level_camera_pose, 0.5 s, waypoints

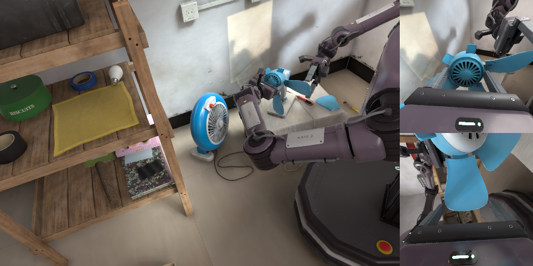R 367 749 937, -54 33 -77, 22 94 25, 110. L 226 746 997, 59 29 75, 74 16 -65, 85. Base. Camera 1285, -9 71 69, 99 13 0
R592687484446533423522594525110 L556687499559529575574516435085 B500500500

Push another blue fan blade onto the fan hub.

R594686488 L556687499559529575573520435076
